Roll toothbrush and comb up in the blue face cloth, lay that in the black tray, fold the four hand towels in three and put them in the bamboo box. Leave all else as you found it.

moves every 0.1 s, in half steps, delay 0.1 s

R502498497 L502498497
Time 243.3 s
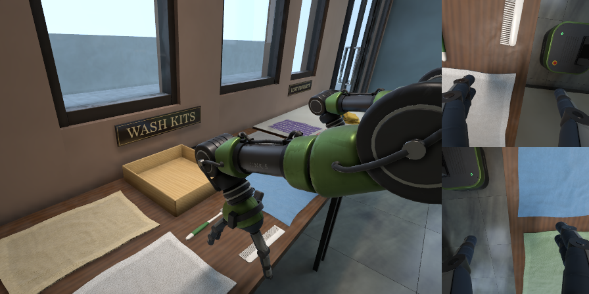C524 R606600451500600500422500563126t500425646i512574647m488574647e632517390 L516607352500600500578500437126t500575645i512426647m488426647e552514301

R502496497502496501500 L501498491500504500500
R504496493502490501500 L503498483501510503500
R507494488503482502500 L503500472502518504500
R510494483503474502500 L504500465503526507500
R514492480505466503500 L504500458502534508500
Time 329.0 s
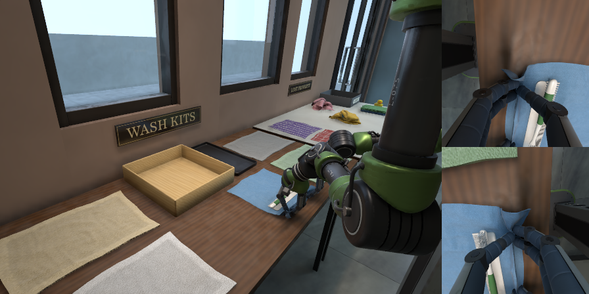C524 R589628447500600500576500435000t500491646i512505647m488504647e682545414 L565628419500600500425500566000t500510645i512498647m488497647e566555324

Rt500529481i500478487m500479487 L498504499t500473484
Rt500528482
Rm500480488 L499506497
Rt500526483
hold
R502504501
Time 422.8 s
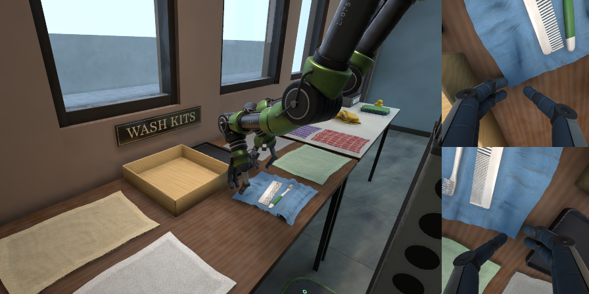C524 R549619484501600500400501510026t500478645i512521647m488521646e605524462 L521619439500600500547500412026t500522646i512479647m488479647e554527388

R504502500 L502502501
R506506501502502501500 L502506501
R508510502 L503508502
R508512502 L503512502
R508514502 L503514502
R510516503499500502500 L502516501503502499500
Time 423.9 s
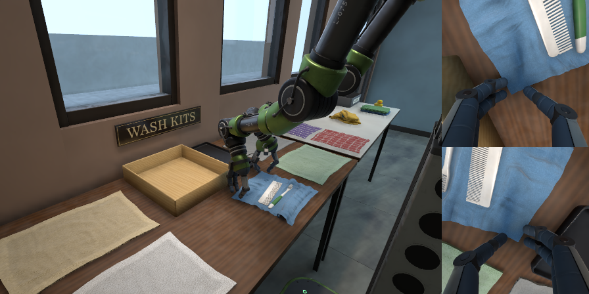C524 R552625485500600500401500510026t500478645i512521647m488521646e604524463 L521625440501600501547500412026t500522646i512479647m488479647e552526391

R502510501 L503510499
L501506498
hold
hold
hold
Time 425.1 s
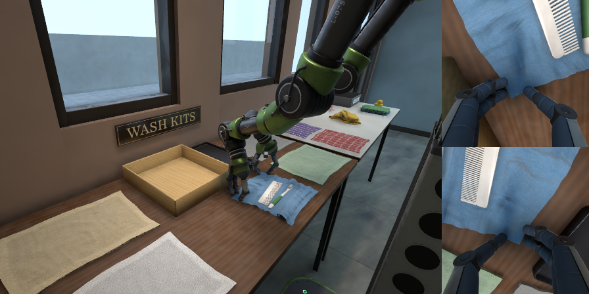C524 R552628485500600500401500510026t500478645i512521647m488521646e602522464 L521628440500600501547500412026t500522646i512479647m488479647e551525393

L501504498
hold
L501504498
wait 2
R501502498t500504500i500496500m500495500 L500504500t500496500i500505500m500505500
R498502499 L499504502
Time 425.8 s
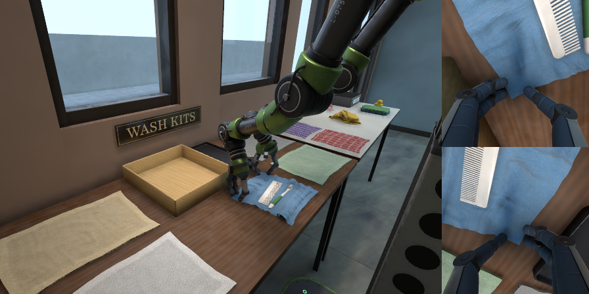C524 R552628485499600500401499510026t500478645i512521646m488521646e601522464 L521628440501600501547500412026t500522645i512479646m488479647e551525394

R496502500t500504500 L498502503t500496500m500505500
R494502499t500504500i500496500m500495500 L500502504t500496500i500504500m500505500
R494502499t500504500m500495500 L500502504t500496500i500504500m500505500
R494502499t500504500i500497501 L499504506t500496500i500504500m500505500
R496502500t500504500i500497501m500495500 L497504505t500496501i500504501m500505500
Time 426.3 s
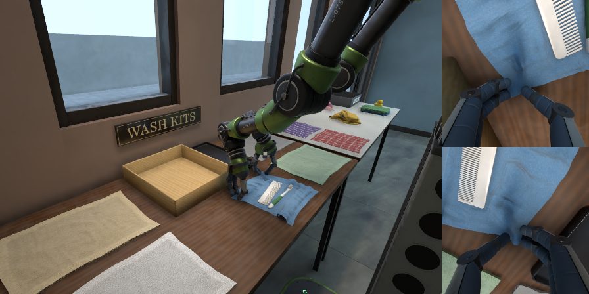C524 R551628485500600500401500510014t500483645i512515646m488514647e600521465 L520628441501600500547500412014t500517645i512485646m488486647e550524395

R493502500t500504500i500497501m500495500 L497502505t500496501i500504501m500505500
Rt500504500i500496500m500495500 Lt500496500i500504500m500505500
Rt500504501i500496501m500495500 Lt500495500i500505500m500505500
Rt500504501i500497501m500495500 L500504500t500495500i500505500m500505500
Rt500504501i500496501m500495500 Lt500496500m500505500
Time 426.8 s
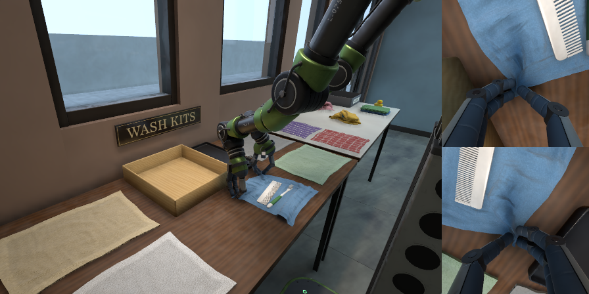C524 R549628485500600500401500510002t500489645i512509646m488508647e597520465 L520628442501600500547500412002t500511645i512492646m488493647e549524397

Rt500505500i500495500m500495500 Lt500496500i500505500m500506500
Rt500506500i500495500m500494500 Lt500495500i500505500
Rt500501499i500494499 Lt500499500i500501500m500502499
R501504498t500508497i500495498m500493497 Lt500487494i500510495m500511494
Rt500520490i500486493m500484492 Lt500477487i500518490m500520489
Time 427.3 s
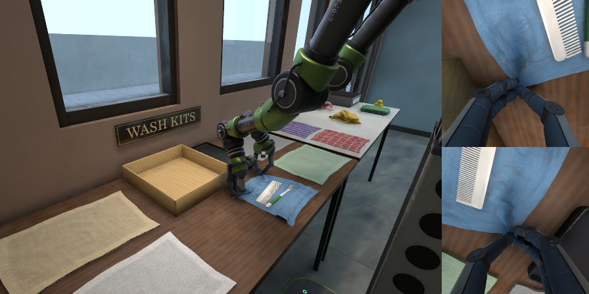C524 R549628485500600500401500510000t500490647i512505647m488504648e597520465 L520628442500600501547500412000t500508646i512496647m488496647e549524397

Rt500530483i500479488m500477487 Lt500471481i500524486m500525485
Rt500531480i500476486m500475485
Ri500477487 Lm500523487
Li500523487
hold
R505502499
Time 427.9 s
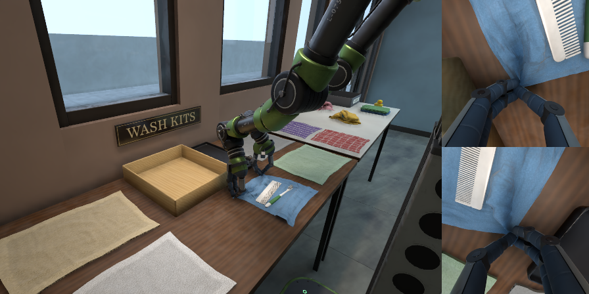C524 R549628485499600500401499510000t500493646i512504646m488504647e597520465 L520628442501600501547500412000t500506645i512496646m488499646e549524397

R505500499502502501500 L505500496499498502500
R507496497 L506496494501498503500
R508490495503502502500 L506490494502498504500
R508486495502504504500 L507486492502498504500
R509484493504504505500 L508484495503496507500
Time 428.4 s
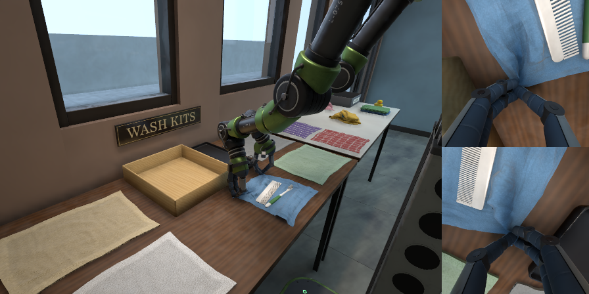C524 R550627485498600501401498512000t500493645i512504646m488504647e602523463 L520627442499600502548502412000t500506645i512496647m488499646e551525393

R509482493505506508500 L509482493503496507500
R511482490505506508500 L510482492505494508500
R513482489505508508500 L512482491507494509500
R513484489505508508500 L513486489507494509500
R513486489507508509500 L513486489508494507500
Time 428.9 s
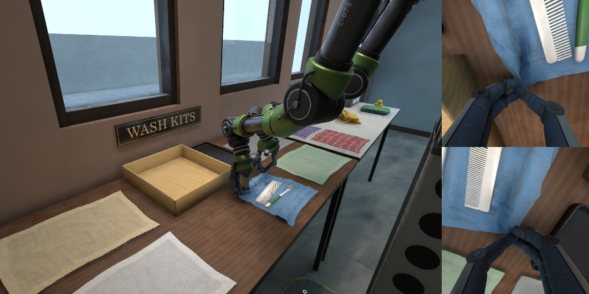C524 R552623483493600505402492517000t500493645i512504646m488504647e612526460 L522623440493600505551508414000t500506645i512496647m488499646e557528386

R516488489507508509500 L513486489508494507500
R517488487507510509500 L514488488508494507500
R520488486506510510500 L517488487508494507500
R518488485506510510500 L517490487507494509500
R521490484506508510500 L518490485507494509500
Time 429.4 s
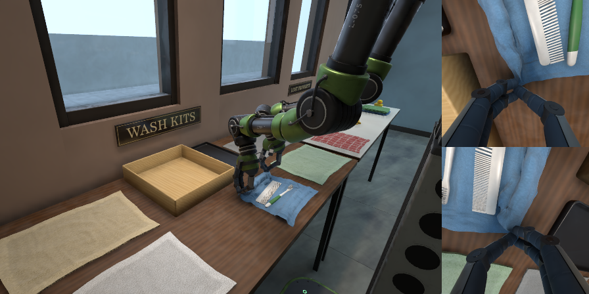C524 R555621481487599511404485523000t500493645i512504646m488504647e622529456 L525621438487599510554515418000t500506645i512496647m488500646e562530377

R519492483505508508500 L518492485508494507500
R521494484504508509500 L518494485508494507500
R521496484504510509500 L518496485508492507500
R524498484504510509500 L518496485508492507500
R522498483504512509500 L521498484510492506500
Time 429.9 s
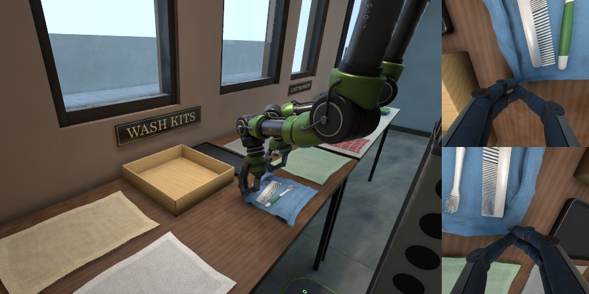C524 R559620478481597515407478529000t500493645i512504646m488503647e631530453 L528619435481597515558523422000t500506645i512496647m488500646e566531369

R522500483504512512500 L522500483509492505500
R523500481503510511500 L522500483509492505500
R526500480503510511500 L521500484508492507500
R525500482504510509500 L521502484508492507500
R525500482504510509500 L520502486509492508500
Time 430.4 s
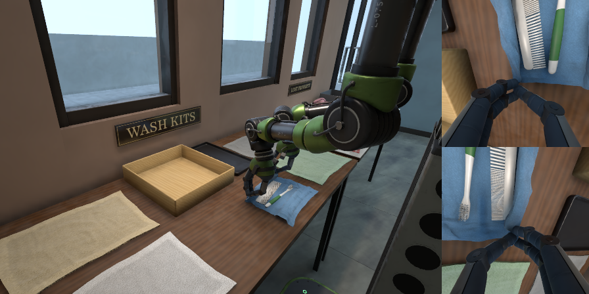C524 R564619474476595519411470535000t500493645i512504646m488503647e639531451 L532620432476595519561530426000t500506645i512496647m488500646e570531363

R525500482504510509500 L519502483509492505500
R523500481503510511500 L519500483509494505500
R525500482503510511500 L520502482509494505500
R523502481502510508500 L521502484509494505500
R523502481502510508500 L521504484507492504500t500477485
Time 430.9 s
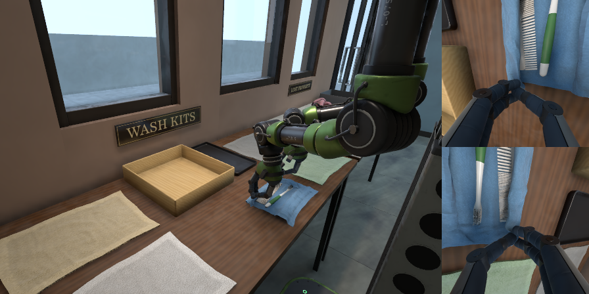C524 R569620471471593523417463541000t500493645i512504646m488503647e648530450 L536620429471593523563537432000t500500642i512501645m488503645e573530355

R525502482500510507500 L521504484505492503500t500479487i500518490m500518489
R524502484500510507500 L520504486505492503500
R525502482500508507500 L518504485508494502500t500491496i500506496m500505496
R523502481500508507500 L518504485508492502500t500496498i500503498m500501498
R523502481500508507500 L518504485508494502500t500496498i500502498m500501498
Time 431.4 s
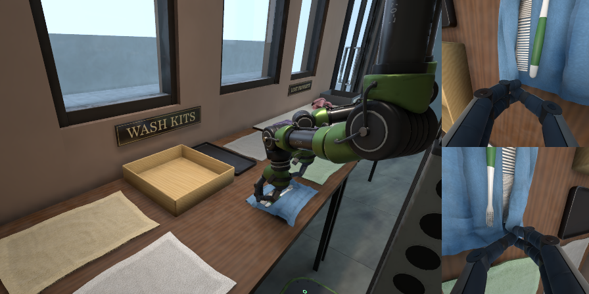C524 R573620467467591526422459547000t500493645i512504646m488503647e656529449 L540621426467591526566542437000t500501643i512500645m488501645e574529349

R522502483499510509500 L518504485506492501500t500490495i500509496m500507496
R521504484500508507500 L517504487506494501500t500491495i500509496
R517502487500508507500 L516504489505494503500t500496498i500505498m500504498
R516502489501506505500 L514504488503496502500t500503501i500499500m500499500
R514502488500506504500 L512504491503496502500t500505502i500497501m500496501
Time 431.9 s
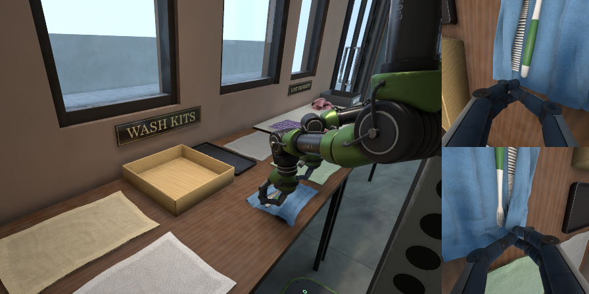C524 R578621464464589529427454551000t500493645i512504646m488503647e662527449 L544622423464589528568546443000t500501643i512499646m488500645e575527344

R511502490 L509502493t500504501
Li500499500
hold
Lt500504501i500499500
Lm500497501
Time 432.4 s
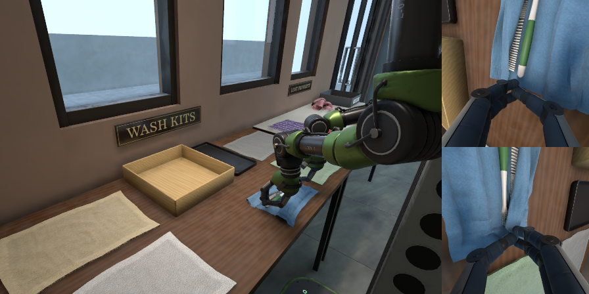C524 R579621462464588529429453553000t500493645i512504646m488503647e665527450 L545622422463588529569547444000t500503642i512497646m488498645e575527342

hold
Lt500504501i500498501
Lm500496501
R500500500 Lt500504501
Lt500504501
hold
Lm500495502
Lt500504501
Lm500498501
R500500500502498501500 Lt500495497i500504497m500505497
R501500498503494499500 Lt500484491i500513493m500515493
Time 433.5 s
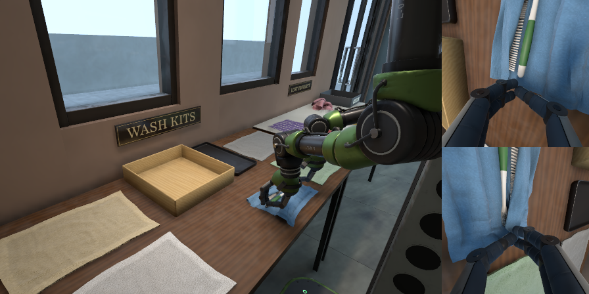C524 R579621462464588529429453553000t500493645i512504646m488503647e665527450 L545622422463588529569547444000t500507643i512496646m488494647e575527342

R501498498505488496500 Lt500476485i500519488m500521488
R499498497507482492500 Lt500482490i500515492m500516492
R499498497510474492500 Lt500491496i500509496m500509496
R501498498513470489500 Lt500498500i500503499m500503499
R502498497514466488500 Lt500504502i500499501m500499501
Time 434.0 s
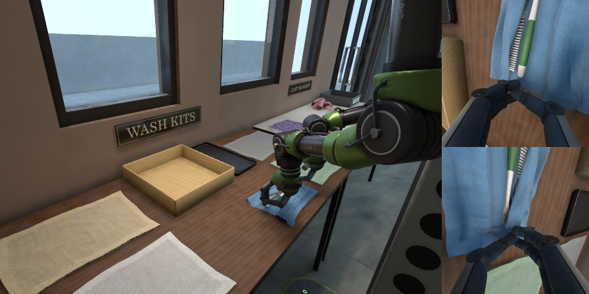C524 R579621462463588529421454541000t500493645i512504646m488503647e664527451 L545622422463588529569547444000t500500640i512499644m488499644e575527342

R501498498514464488500 L501500498t500507503i500496502m500496502
R502498497514464488500
R501496498514464488500
R500496496514464488500t500529482
R500498496513464487500 Lt500501500i500501500m500500499
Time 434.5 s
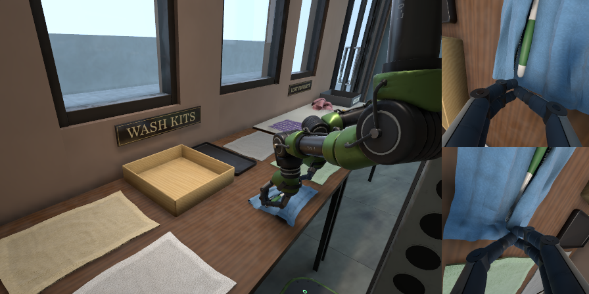C524 R579621462464589529410459513000t500493645i512504646m488503647e662528453 L545622422463588529569547444000t500507643i512495646m488495647e575527341

R502498497513464487500 Lt500489494i500510495m500509495
R501498498513464487500 Lt500478487i500518490m500518490
R501498498514462488500 Lt500477486i500519489m500519490
R501498498514462488500 Lt500486493i500512494m500512494
R502496497514464488500 Lt500494497i500506497m500506497
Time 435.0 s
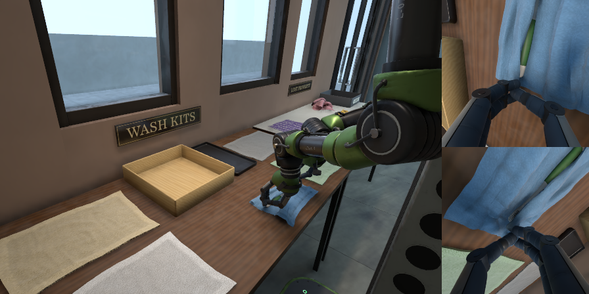C524 R579620461465589528407468483000t500494645i512504646m488503647e660528455 L545622422463588529569547444000t500500639i512500644m488500644e575527341

R500496496514464488500 Lt500500501i500501500m500501500
R500498496514464488500 Lt500506503i500497502m500496502
R502498497513464489500 Lt500506503i500497502
R504500498513464489500 Lm500497501
R504500498514462488500
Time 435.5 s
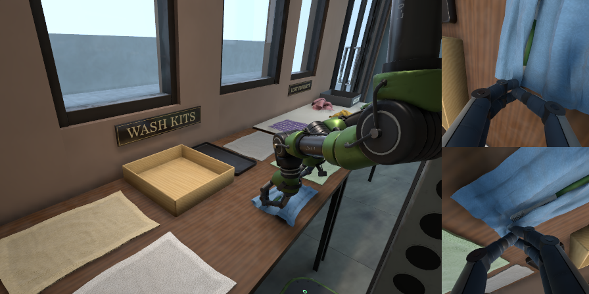C524 R580620460465590527414481453000t500494645i512503646m488503647e658528457 L545622422463588529569547444000t500503641i512497646m488497646e575527341

R502500497513462487500 Li500498500
R502500497512462488500
R502502497512462488500 Li500499500
R504502498512462488500 Lt500495498i500505498m500506498
R502502497512462488500 Lt500484491i500514493m500514493
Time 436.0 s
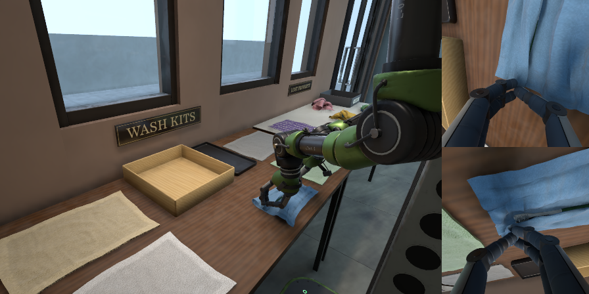C524 R580620460466590526430494429000t500494645i512503646m488503647e658528459 L545622422463588529569547444000t500506643i512496646m488495646e575527341

R504502498512462488500 Lt500477484i500520488m500521488
R502502497512462488500 Lt500482488i500516491m500516491
R504502498512462488500 Lt500491495i500509495m500509495
R502502497512462488500 Lt500498499i500503499m500503499
R504502498513462487500 Lt500504502i500498501m500498501
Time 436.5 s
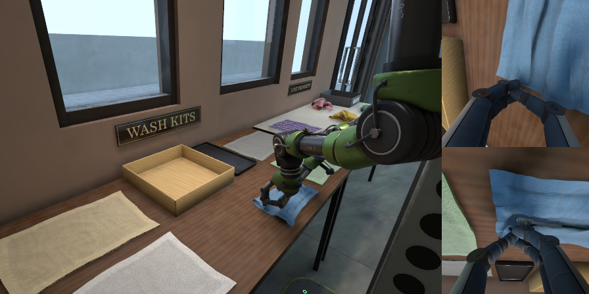C524 R580621459467591524451505413000t500494645i512503646m488503647e658528460 L545622422463588529569547444000t500500639i512500644m488500644e575527341

R504502498513462487500 Lt500507503i500496502m500496502
R504502498512462488500
R502502497512462488500
R503502495512462488500 Li500498501m500498501
R502500497512464488500 Lt500501500i500500501m500500501
